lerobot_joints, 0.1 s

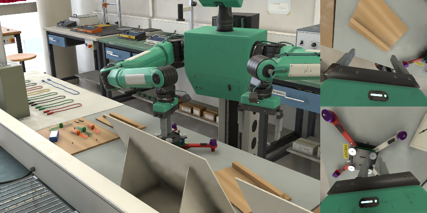R joints 81 12 -76 89 -99 102 158, 577 35 102, 1 0 -100, 99 14 1, 30. L joints 105 63 -96 102 98 -96 -143, 564 384 170, 0 0 -100, -3 -100 0, 110. Torso joints 593. Base. Camera 1688 825 680, -76 -56 -33, -58 81 -4
{"right_j1.pos": 81.3, "right_j2.pos": 11.9, "right_j3.pos": -76.0, "right_j4.pos": 89.5, "right_j5.pos": -99.3, "right_j6.pos": 101.7, "right_j7.pos": 157.7, "right_grip.pos": 28, "left_j1.pos": 105.2, "left_j2.pos": 63.3, "left_j3.pos": -96.4, "left_j4.pos": 102.4, "left_j5.pos": 97.8, "left_j6.pos": -95.5, "left_j7.pos": -142.8, "left_grip.pos": 100, "t1.pos": 593.5, "forward.pos": 0.0, "left.pos": 0.0, "turn_left.pos": 0.0}

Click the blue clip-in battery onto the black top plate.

{"right_j1.pos": 82.9, "right_j2.pos": 16.0, "right_j3.pos": -76.7, "right_j4.pos": 90.8, "right_j5.pos": -97.2, "right_j6.pos": 101.1, "right_j7.pos": 147.6, "right_grip.pos": 42, "left_j1.pos": 105.2, "left_j2.pos": 63.2, "left_j3.pos": -96.4, "left_j4.pos": 102.4, "left_j5.pos": 97.9, "left_j6.pos": -95.6, "left_j7.pos": -142.8, "left_grip.pos": 100, "t1.pos": 593.3, "forward.pos": 0.0, "left.pos": 0.0, "turn_left.pos": 0.0}
